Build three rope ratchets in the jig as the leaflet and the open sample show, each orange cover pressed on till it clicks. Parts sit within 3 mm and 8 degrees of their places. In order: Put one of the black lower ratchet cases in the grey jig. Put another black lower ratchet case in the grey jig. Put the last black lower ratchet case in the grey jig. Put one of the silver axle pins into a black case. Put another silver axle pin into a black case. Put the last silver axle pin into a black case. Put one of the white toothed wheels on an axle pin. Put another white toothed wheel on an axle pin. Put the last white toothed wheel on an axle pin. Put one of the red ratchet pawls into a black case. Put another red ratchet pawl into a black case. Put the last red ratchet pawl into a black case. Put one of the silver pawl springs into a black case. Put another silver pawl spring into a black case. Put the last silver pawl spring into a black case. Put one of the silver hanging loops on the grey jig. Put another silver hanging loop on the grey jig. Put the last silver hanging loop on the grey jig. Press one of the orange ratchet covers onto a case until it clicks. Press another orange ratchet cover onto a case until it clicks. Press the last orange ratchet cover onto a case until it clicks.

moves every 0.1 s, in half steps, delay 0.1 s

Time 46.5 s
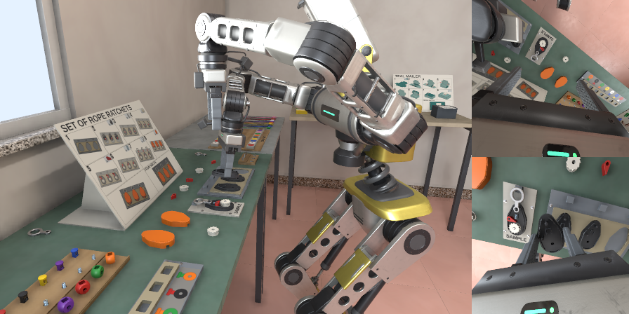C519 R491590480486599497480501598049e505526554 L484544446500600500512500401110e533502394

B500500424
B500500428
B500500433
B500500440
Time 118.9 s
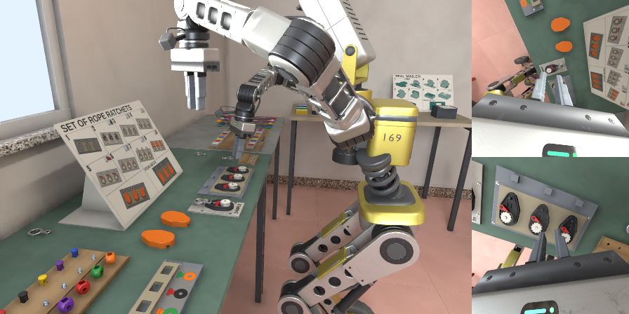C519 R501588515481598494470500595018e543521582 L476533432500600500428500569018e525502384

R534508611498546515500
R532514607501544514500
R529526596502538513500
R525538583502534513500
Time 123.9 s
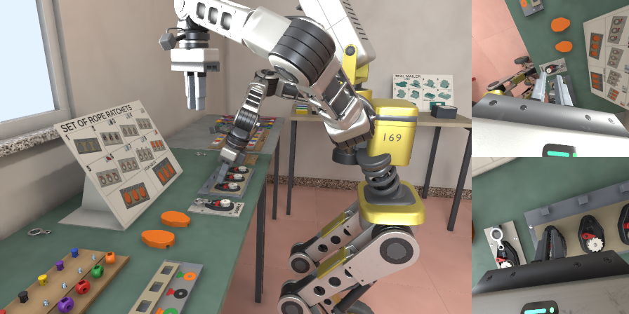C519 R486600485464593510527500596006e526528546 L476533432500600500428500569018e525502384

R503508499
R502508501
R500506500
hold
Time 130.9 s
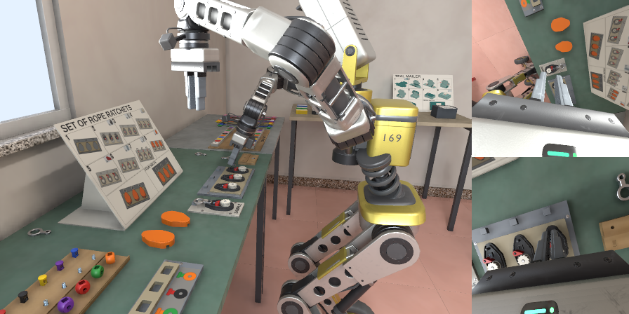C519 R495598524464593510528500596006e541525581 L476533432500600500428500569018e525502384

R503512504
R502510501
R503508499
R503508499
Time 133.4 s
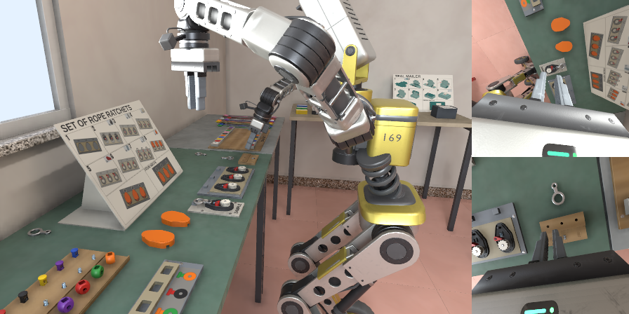C519 R512594557463593508523501597011e577527607 L476533432500600500428500569018e525502384

R506534510501500498500
R501516503
R500504500
hold
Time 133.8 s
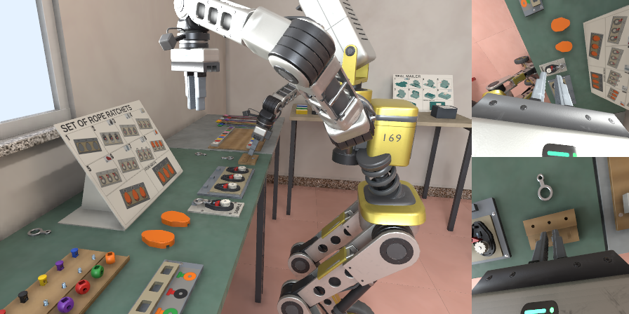C519 R515601561464593508523500597011e581531609 L476533432500600500428500569018e525502384

hold
R500510500500498500503
R501520503
R501520503
R499514502
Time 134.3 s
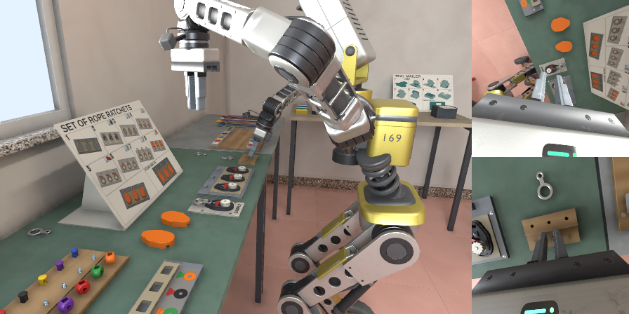C519 R515603561464593508522500598014e580532609 L476533432500600500428500569018e525502384

hold
R500502500
hold
hold
R500500500500500500497
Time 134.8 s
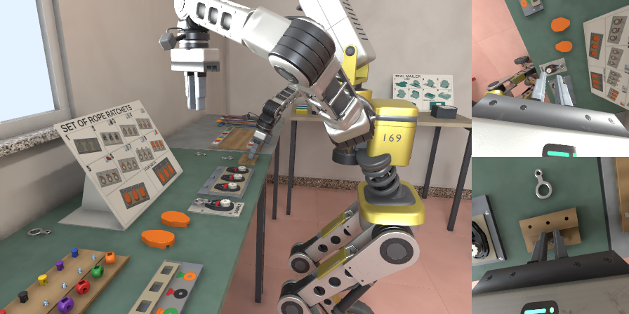C519 R515605561464593508522500598014e580533609 L476533432500600500428500569018e525502384

hold
hold
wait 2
R500500500500500500497
hold
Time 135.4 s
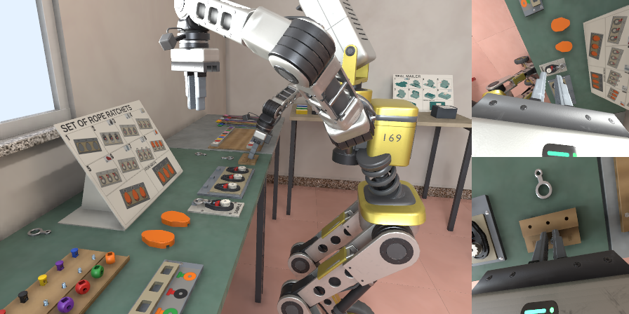C519 R515605561464593508522500598006e580533609 L476533432500600500428500569018e525502384

R500500500500500500497
hold
hold
R500492500500500500507
R500478500
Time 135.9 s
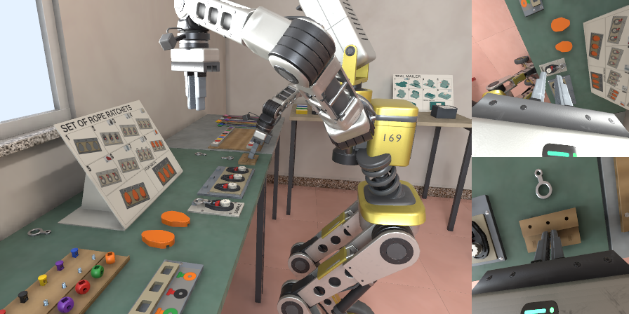C519 R515605561464593508522500598005e580533609 L476533432500600500428500569018e525502384

R498462495
R494448483
R480442457
R467450424500502500500e418454461
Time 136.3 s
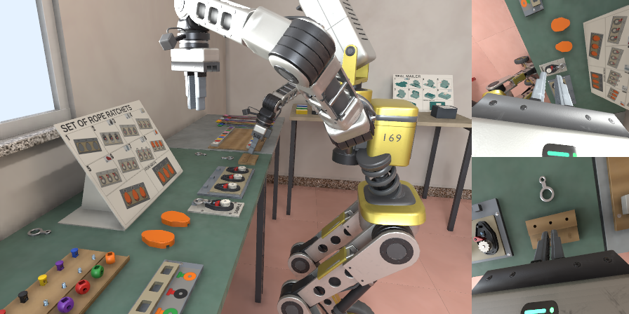C519 R514597560463593508522500598006e580530609 L476533432500600500428500569018e525502384

R456466402500504500500e391454441
R453480391500504500500e385464427
R454492390500504500500e390478418
R453498391499504502500e401486411
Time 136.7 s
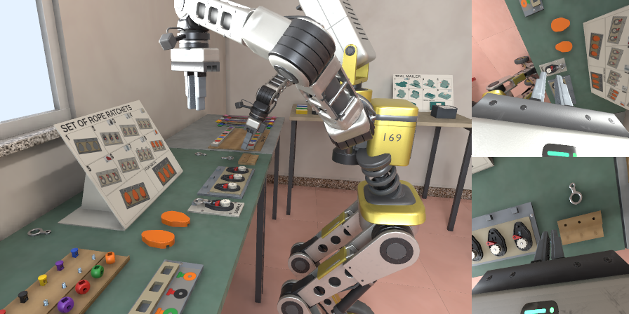C519 R506589541464593509524500597006e560521597 L476533432500600500428500569018e525502384

R454504394499504502500
R456510398497504501500
R460518407
R463528418500502500500
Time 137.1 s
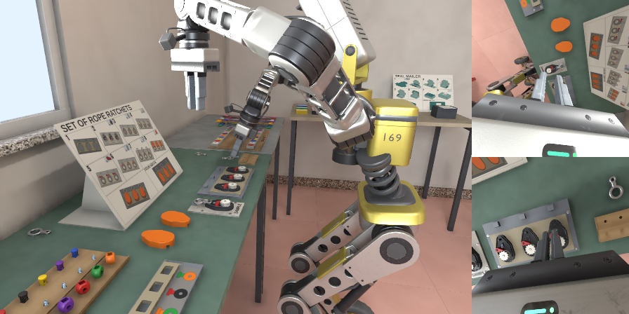C519 R496590518464593510528500596006e540520578 L476533432500600500428500569018e525502384

R472534439
R486536467
R496530491499500502500
R498514499
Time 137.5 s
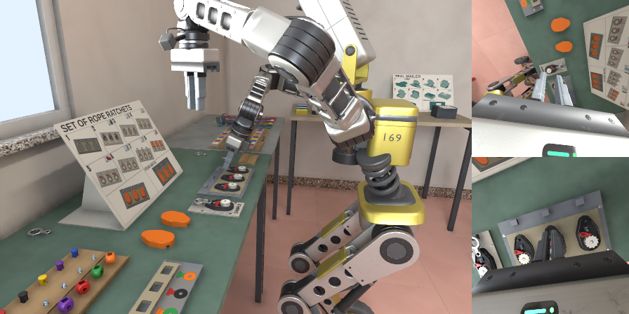C519 R491597505465593511529500596006e532525565 L476533432500600500428500569018e525502384

hold
hold
hold
hold
R502506501
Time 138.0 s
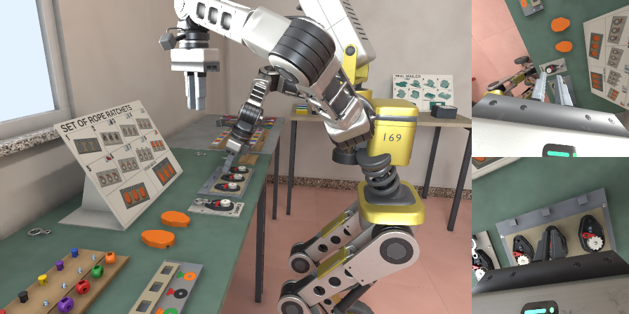C519 R490598505464593510529500596006e531526564 L476533432500600500428500569018e525502384

R503510504
R503512502
R503510502
R502508501
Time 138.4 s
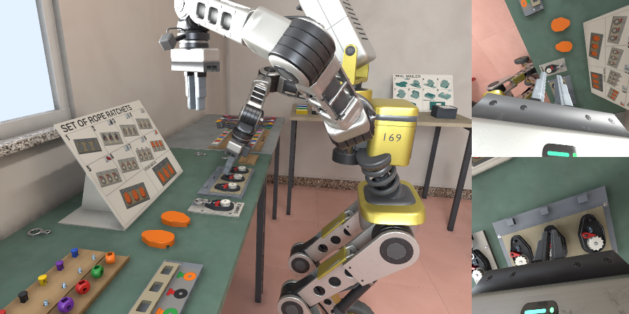C519 R491600505464593510529500596006e531527565 L476533432500600500428500569018e525502384

R502508501
R500508500
R501506498
hold
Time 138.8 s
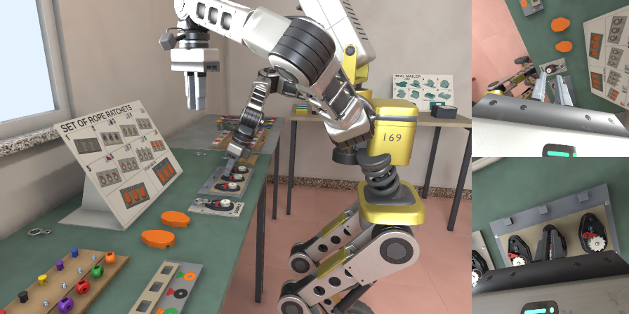C519 R491602505464593511529500596006e531527565 L476533432500600500428500569018e525502384

hold
hold
R500500500500500500510
R500500500500500500505
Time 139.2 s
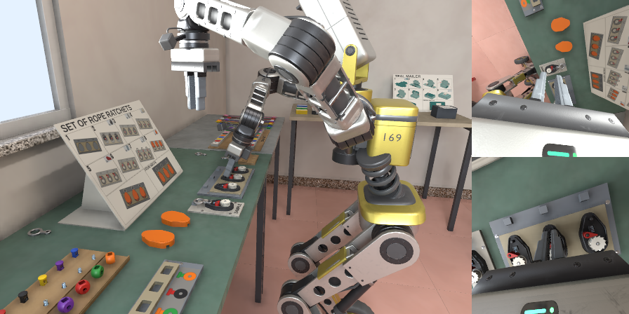C519 R491602505464593511529500596006e531528564 L476533432500600500428500569018e525502384

hold
hold
R500492500
R500478500
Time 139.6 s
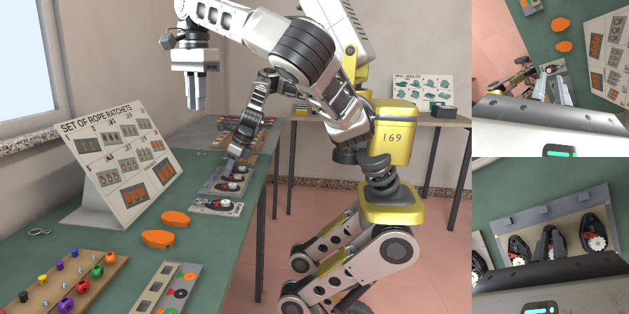C519 R491602505464593511529500596011e531528564 L476533432500600500428500569018e525502384

R501462510499498497500
R502450526498498495500
R501452556498496492500
R502464591497494485500
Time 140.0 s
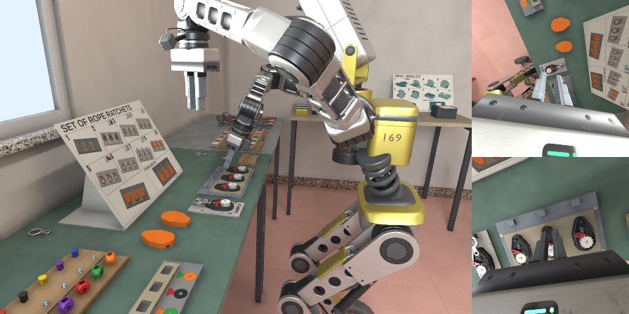C519 R492593509466594509527500596011e533524568 L476533432500600500428500569018e525502384

R503478614496492479500
R504490621494490478500e562506582
R506498620496490479500
R505502619496490479500
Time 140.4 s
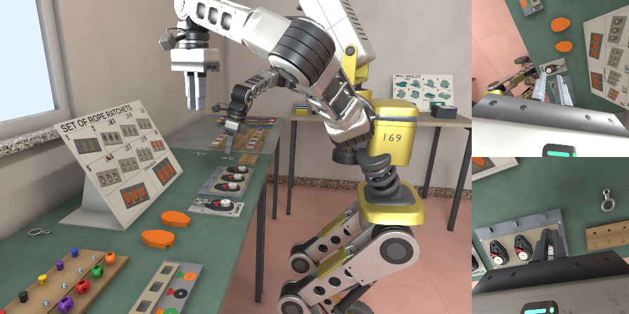C519 R492589536481598504521500598011e548524589 L476533432500600500428500569018e525502384

R505508615497492480500
R504516608497492480500
R506528597498492483500
R503540584499494486500
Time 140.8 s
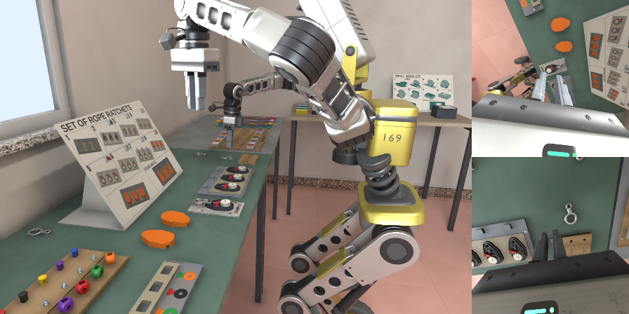C519 R493592556494600500515501599011e555528596 L476533432500600500428500569018e525502384

R504546559501496489500
R501544530501498494500
R500532509e497504498
R499514502e497500498
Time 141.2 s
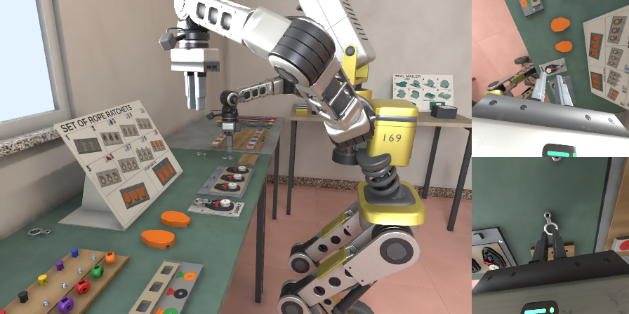C519 R494601567500600500513500599011e557533599 L476533432500600500428500569018e525502384

Re500498500
R500500500
hold
hold
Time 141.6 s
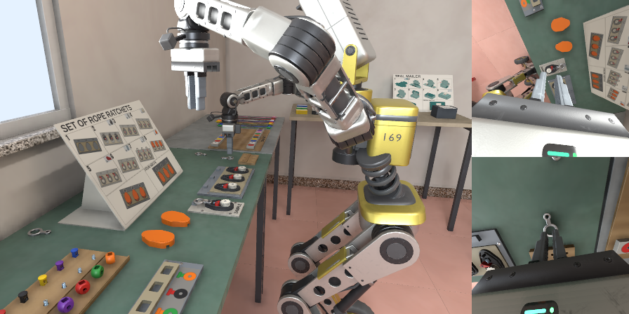C519 R494602567500600500513500599011e557533598 L476533432500600500428500569018e525502384

hold
hold
hold
hold
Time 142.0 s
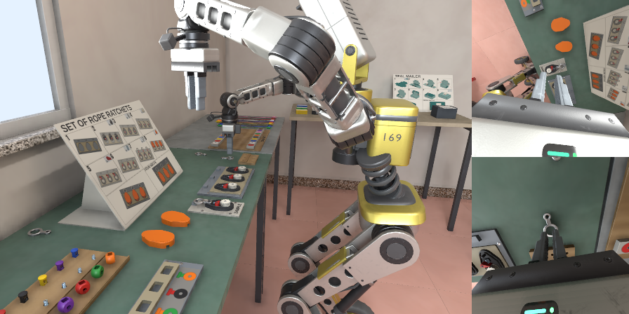C519 R494602567500600500513500599011e557533598 L476533432500600500428500569018e525502384

hold
hold
hold
hold
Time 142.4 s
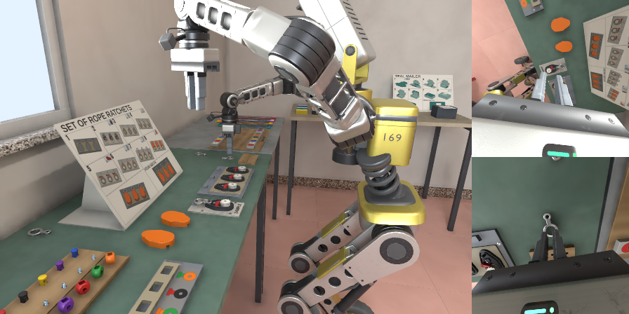C519 R494602567500600500513500599011e557533598 L476533432500600500428500569018e525502384

hold
hold
hold
hold
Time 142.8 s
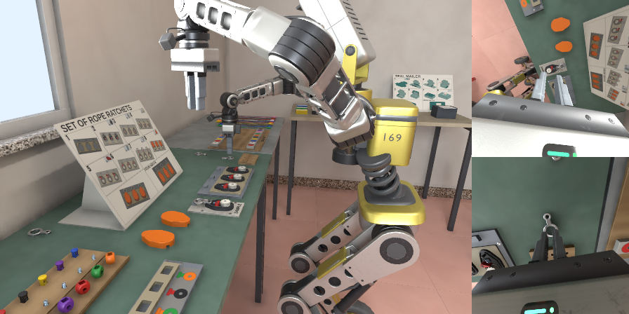C519 R494602567500600500513500599011e557533598 L476533432500600500428500569018e525502384

hold
hold
hold
hold
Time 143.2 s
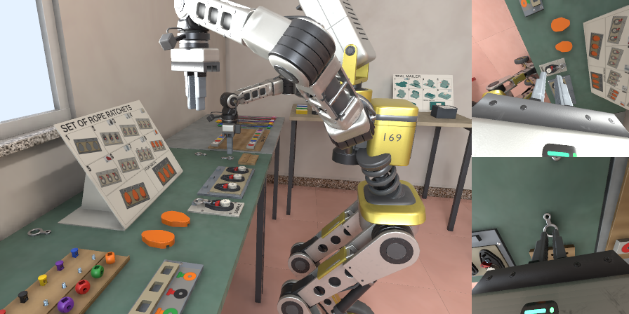C519 R494602567500600500513500599011e557533598 L476533432500600500428500569018e525502384

hold
hold
hold
hold
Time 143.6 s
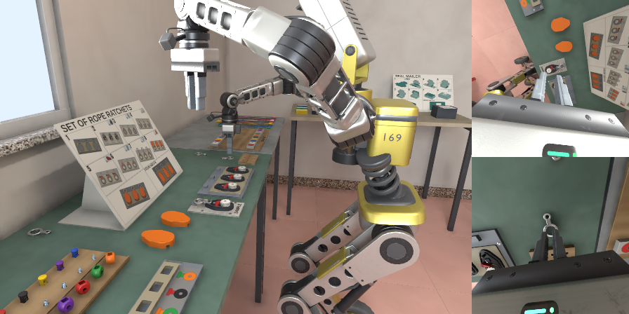C519 R494602567500600500513500599011e557533598 L476533432500600500428500569018e525502384

hold
hold
hold
hold
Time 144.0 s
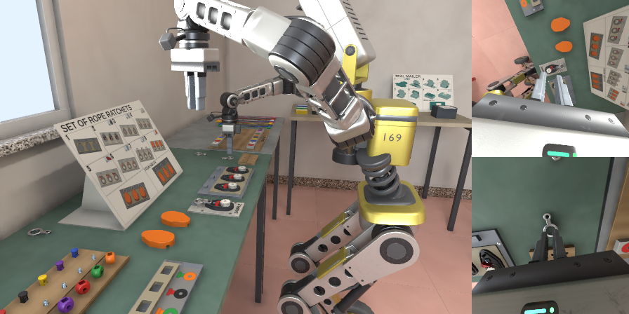C519 R494602567500600500513500599011e557533598 L476533432500600500428500569018e525502384

hold
hold
hold
hold
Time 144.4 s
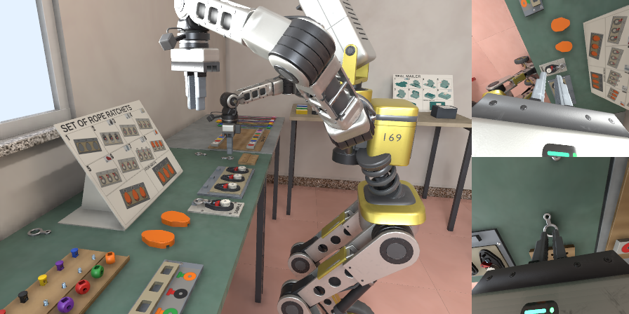C519 R494602567500600500513500599011e557533598 L476533432500600500428500569018e525502384

hold
hold
hold
hold
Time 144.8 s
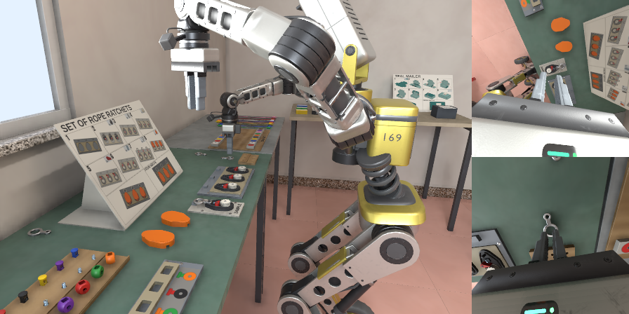C519 R494602567500600500513500599011e557533598 L476533432500600500428500569018e525502384

hold
hold
hold
hold
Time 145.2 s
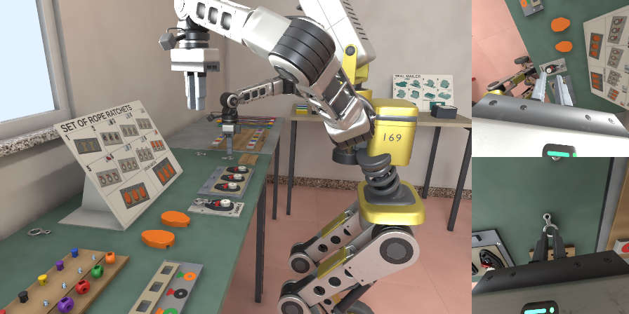C519 R494602567500600500513500599011e557533598 L476533432500600500428500569018e525502384

hold
hold
hold
hold
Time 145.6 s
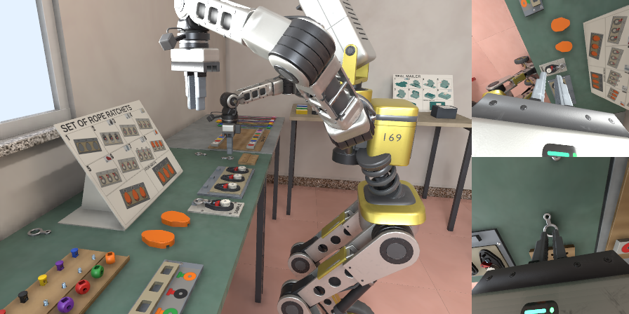C519 R494602567500600500513500599011e557533598 L476533432500600500428500569018e525502384

hold
hold
hold
hold
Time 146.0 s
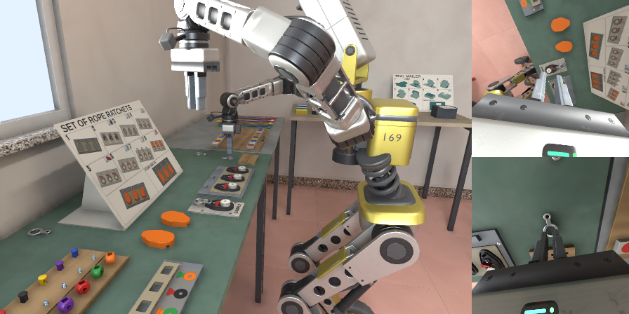C519 R494602567500600500513500599011e557533598 L476533432500600500428500569018e525502384

hold
R500484500500500500534
R500468500
R500470500
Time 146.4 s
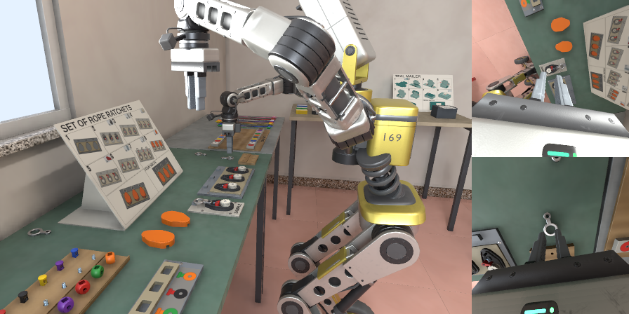C519 R494598567500600500513500599045e557532599 L476533432500600500428500569018e525502384

hold
R500514500
R500534500
R500530500
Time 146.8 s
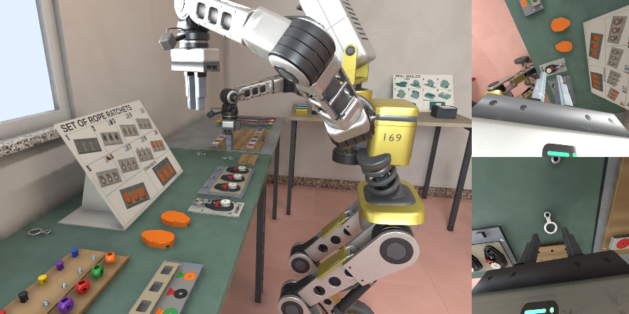C519 R494599567500600500513500599045e557532599 L476533432500600500428500569018e525502384

hold
hold
hold
hold
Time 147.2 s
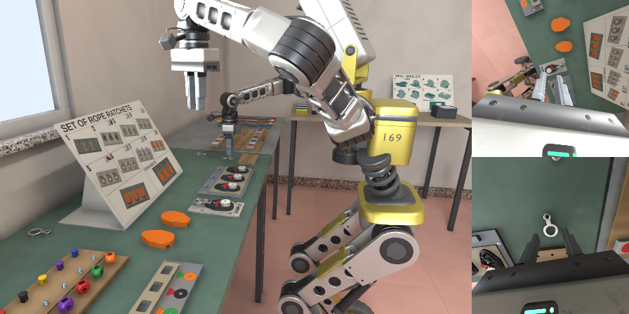C519 R494602567500600500513500599045e557533599 L476533432500600500428500569018e525502384

hold
hold
hold
hold
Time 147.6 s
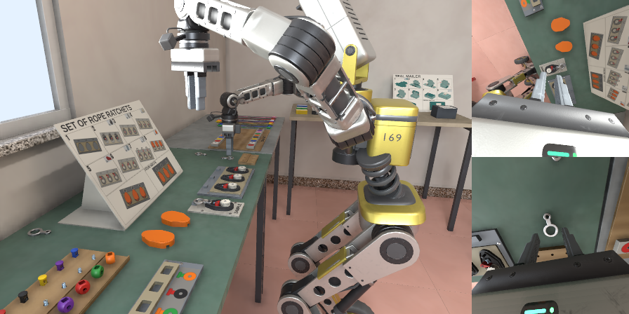C519 R494602567500600500513500599045e557533599 L476533432500600500428500569018e525502384

hold
hold
hold
hold
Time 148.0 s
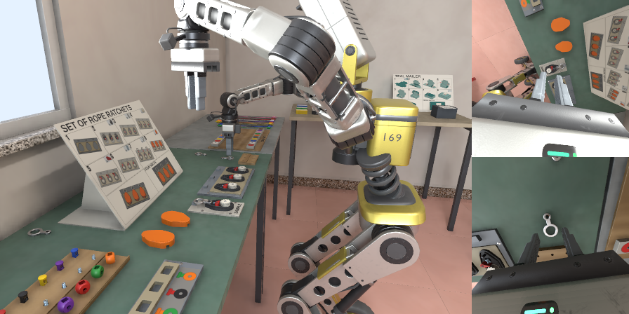C519 R494602567500600500513500599045e557533599 L476533432500600500428500569018e525502384

hold
hold
hold
hold
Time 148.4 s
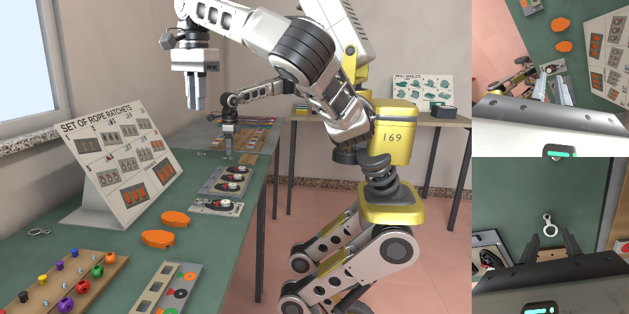C519 R494602567500600500513500599045e557533599 L476533432500600500428500569018e525502384

hold
hold
hold
hold
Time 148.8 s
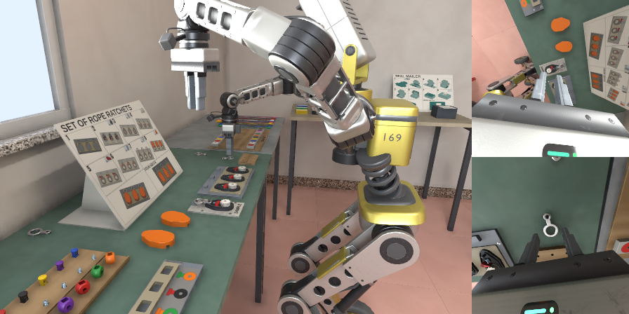C519 R494602567500600500513500599045e557533599 L476533432500600500428500569018e525502384

hold
hold
hold
hold
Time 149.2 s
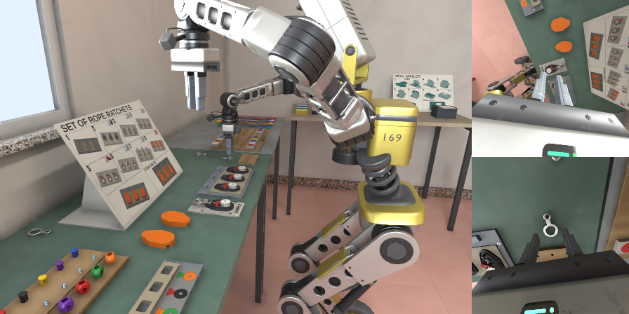C519 R494602567500600500513500599045e557533599 L476533432500600500428500569018e525502384

hold
hold
hold
hold
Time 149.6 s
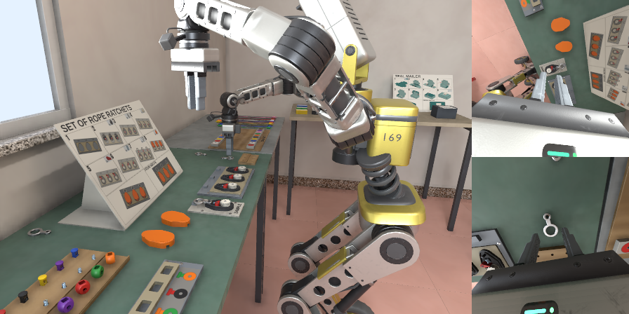C519 R494602567500600500513500599045e557533599 L476533432500600500428500569018e525502384

hold
hold
hold
hold
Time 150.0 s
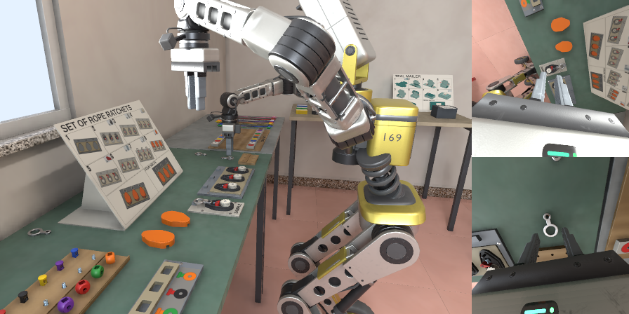C519 R494602567500600500513500599045e557533599 L476533432500600500428500569018e525502384

hold
hold
hold
hold
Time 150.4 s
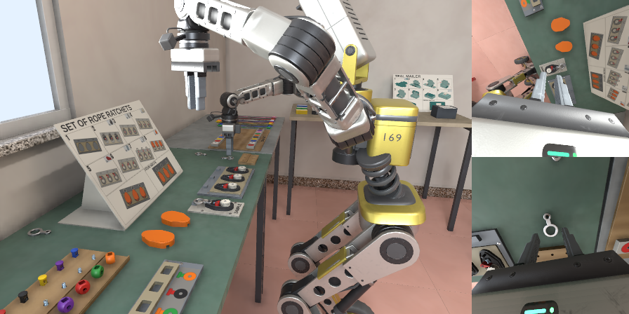C519 R494602567500600500513500599045e557533599 L476533432500600500428500569018e525502384

hold
hold
hold
hold
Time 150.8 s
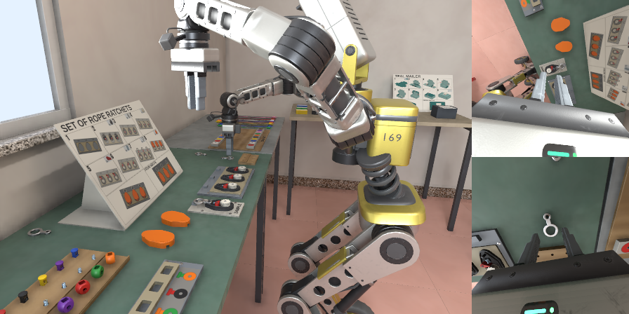C519 R494602567500600500513500599045e557533599 L476533432500600500428500569018e525502384

hold
hold
hold
hold
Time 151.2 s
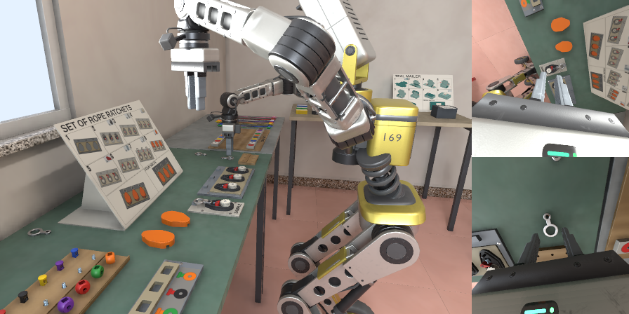C519 R494602567500600500513500599045e557533599 L476533432500600500428500569018e525502384

hold
hold
hold
hold
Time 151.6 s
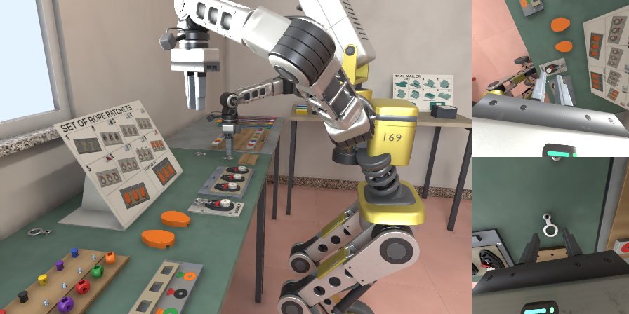C519 R494602567500600500513500599045e557533599 L476533432500600500428500569018e525502384

hold
hold
hold
hold
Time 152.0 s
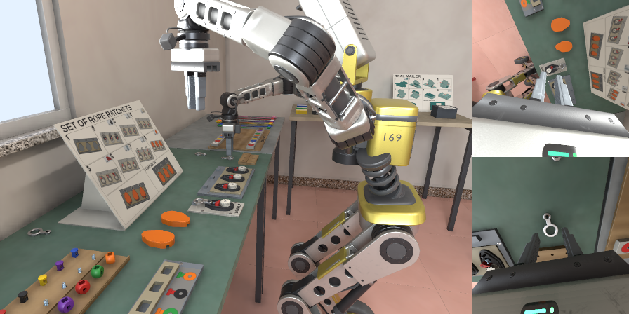C519 R494602567500600500513500599045e557533599 L476533432500600500428500569018e525502384

hold
hold
hold
hold
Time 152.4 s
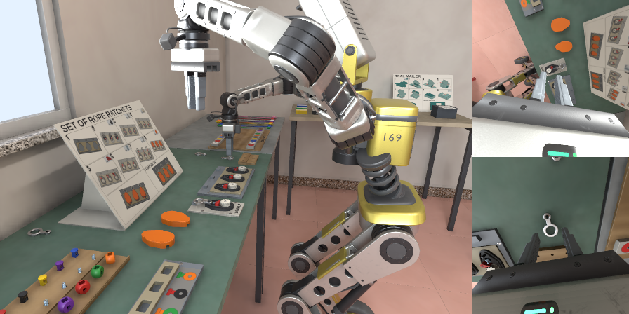C519 R494602567500600500513500599045e557533599 L476533432500600500428500569018e525502384

R500516500
R502528501500498500500
R502528501
R500518500
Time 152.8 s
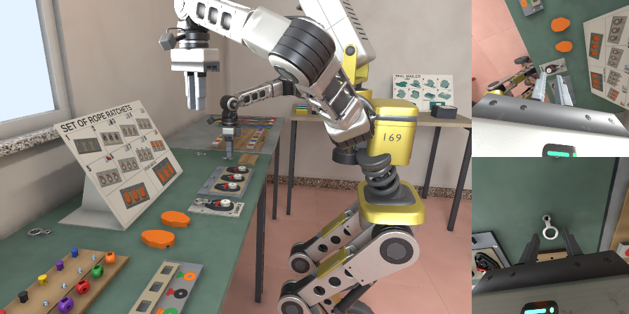C519 R494605567500600500512500599045e557535599 L476533432500600500428500569018e525502384

R500512500
R500508500
hold
hold
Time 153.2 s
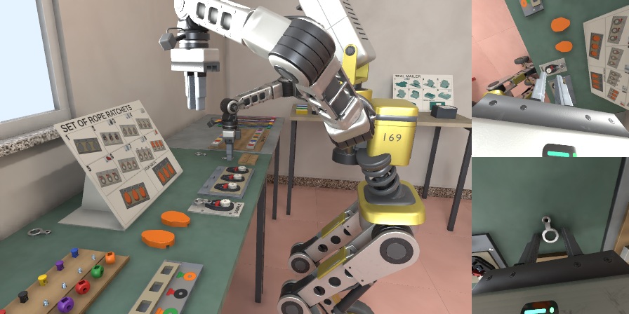C519 R494608567500600500512500599045e557536599 L476533432500600500428500569018e525502384

hold
hold
hold
hold
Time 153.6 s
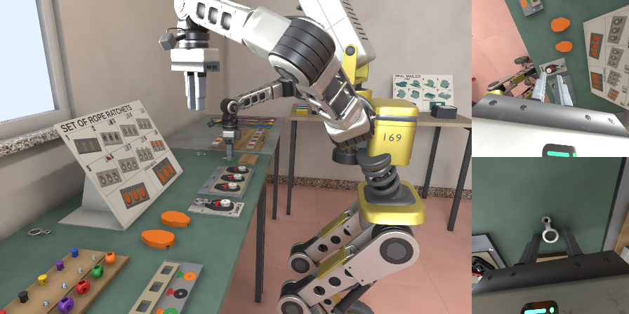C519 R494608567500600500512500599045e557536599 L476533432500600500428500569018e525502384

hold
hold
hold
hold
